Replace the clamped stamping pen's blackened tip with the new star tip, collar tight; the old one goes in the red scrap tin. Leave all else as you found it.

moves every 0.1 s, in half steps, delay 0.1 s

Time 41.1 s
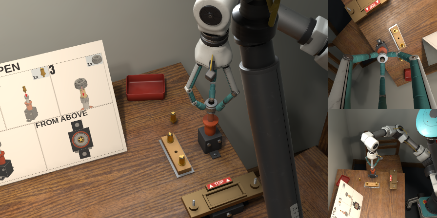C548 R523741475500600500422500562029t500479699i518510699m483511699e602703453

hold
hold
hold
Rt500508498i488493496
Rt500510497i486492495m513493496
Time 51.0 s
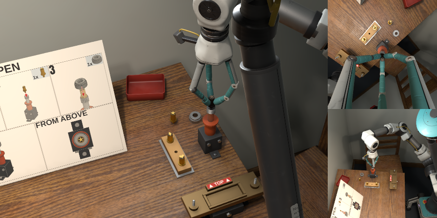C548 R523736475500600500581500559009t500489699i510505699m491505699e603693446

R480466518507500505500
R465480536508500506500
R449504555508500506500e451506507
R438524567510500507500e443512511
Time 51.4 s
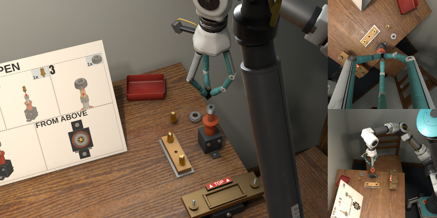C548 R518732481497600504581500559009t500489699i510505699m491505699e598692446

R433540578511500505500
R428548581511500505500
R426554585510500507500
R426554585511500508500
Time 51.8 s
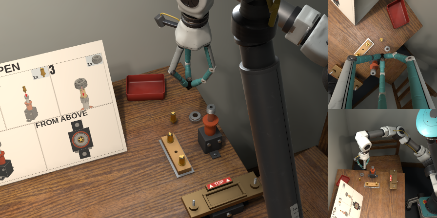C548 R507739494494599508581500559009t500489699i510505699m491505699e585696449

R426552585511500508500
R426554585511500508500
R424556584511500508500
R428556581513500506500m514494495
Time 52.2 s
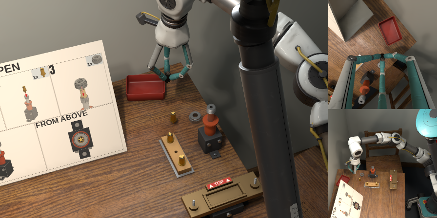C548 R492751512489598515581500559009t500489699i510505699m491505699e570704451

R438552571513500506500
R448548556511500505500
R465542539510500507500
R479534522508500506500
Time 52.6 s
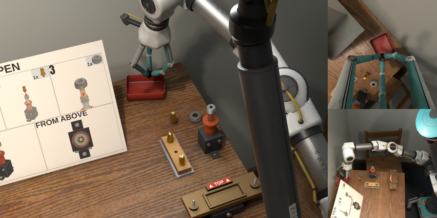C548 R482760524486597520581500559009t500489699i510505699m491505699e556713450

R491520509
R497508500
hold
hold
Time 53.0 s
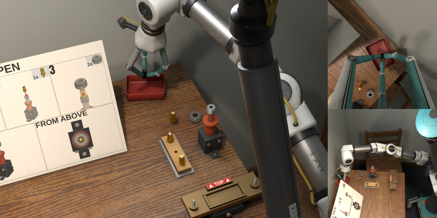C548 R480763526484596522580500559009t500489699i510505699m491505699e557715451

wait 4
R502498494
hold
hold
hold
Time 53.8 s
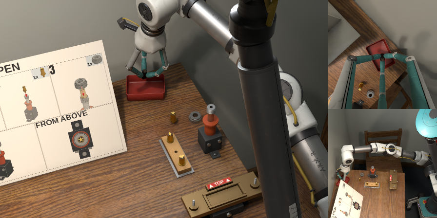C548 R480763526484596522581500559009t500489699i510505699m491505699e558714451

R502508494
R502520494
R503534495
R503538495
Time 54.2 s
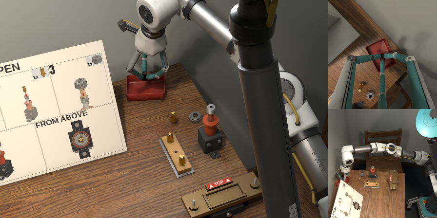C548 R481767526484596522581500559009t500489699i510505699m491505699e560715453

R503534495
R502528497
R501520496
R501514496
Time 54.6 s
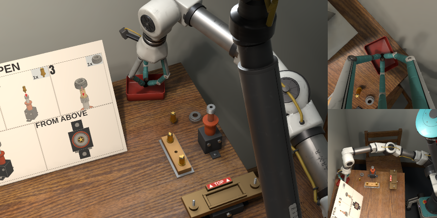C548 R481772526484596522581500559009t500489699i510505699m491505699e563717454

hold
hold
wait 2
Rt500504499i493496498m507497498
Rt500501500i500500501m500500501
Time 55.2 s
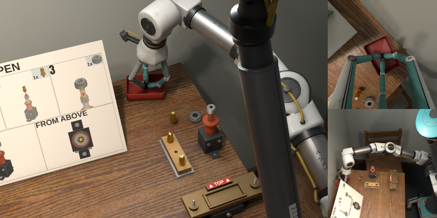C548 R481773526484596522581500559009t500489699i510505699m491505699e563717455

R500496497500498500500t500499500i501500500m499500500
R500494497t500498499i501501499m499501499
R501478496t500498500i501501499m499501499
R501458491t500497500i502501500m498501500
